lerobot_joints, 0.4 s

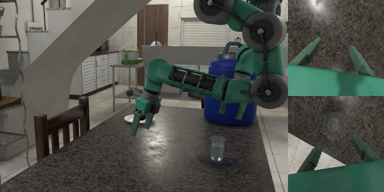R joints -90 -64 24 142 140 104 -7, 30 -10 971, 13 29 -95, 90 -43 -1, 86. L joints 6 -61 36 124 150 98 -30, 277 263 925, 31 3 -95, 10 -100 0, 88. Torso joints 392. Base. Camera -382 1086 1283, 60 -77 -21, -79 -62 1
{"right_j1.pos": -90.4, "right_j2.pos": -63.5, "right_j3.pos": 24.0, "right_j4.pos": 142.3, "right_j5.pos": 139.8, "right_j6.pos": 104.0, "right_j7.pos": -7.4, "right_grip.pos": 82, "left_j1.pos": 5.9, "left_j2.pos": -60.5, "left_j3.pos": 36.1, "left_j4.pos": 123.6, "left_j5.pos": 150.5, "left_j6.pos": 97.6, "left_j7.pos": -30.0, "left_grip.pos": 85, "t1.pos": 392.3, "forward.pos": 0.0, "left.pos": 0.0, "turn_left.pos": 0.0}

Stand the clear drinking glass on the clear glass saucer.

{"right_j1.pos": -91.1, "right_j2.pos": -64.5, "right_j3.pos": 24.5, "right_j4.pos": 143.4, "right_j5.pos": 139.0, "right_j6.pos": 105.4, "right_j7.pos": -7.5, "right_grip.pos": 82, "left_j1.pos": 5.8, "left_j2.pos": -60.5, "left_j3.pos": 36.1, "left_j4.pos": 123.6, "left_j5.pos": 150.3, "left_j6.pos": 97.6, "left_j7.pos": -29.9, "left_grip.pos": 85, "t1.pos": 392.2, "forward.pos": 0.3, "left.pos": 0.1, "turn_left.pos": 0.0}
